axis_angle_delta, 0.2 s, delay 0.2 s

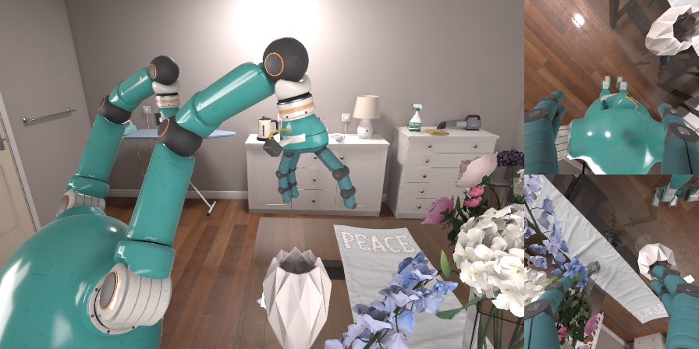R 338 -408 497, 16 -19 -97, -6 98 -20, 114, tips 0 -66 146, 12 65 147, -12 65 147. L 279 48 475, 0 0 -100, 0 -100 0, 126, tips 0 75 145, 12 -74 147, -12 -74 147. Camera -60 -740 726, 60 73 -34, 77 -64 -2

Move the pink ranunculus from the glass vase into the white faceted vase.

right position: 6.5 -0.4 -2.8; rotation: -0.75 -0.59 0.31 16.5; gripper: 10.0; thumb: 0.0 1.0 0.1; index: 0.0 -0.8 0.1; middle: 0.0 -0.8 0.1
left position: -2.7 8.6 -2.6; rotation: 0.74 0.67 0.03 0.3
